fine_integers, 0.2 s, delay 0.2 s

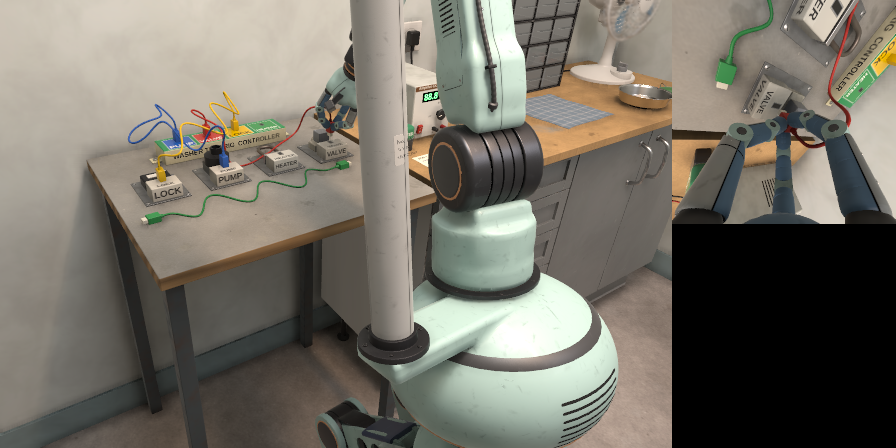R 464 -87 885, 48 2 -88, 88 0 48, 4, tips 0 -4 145, 12 6 146, -11 6 146. Base. Camera -489 557 1317, 70 -49 -52, -56 -83 3
46402,-8745,88548,19420,19585,5156,424,0,-437,14505,1239,586,14631,-1098,551,14631,0,0,0

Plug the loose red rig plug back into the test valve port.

46439,-8807,88065,19326,19474,4975,0,0,735,13815,-679,-354,13508,820,-476,13435,1,-10,-4
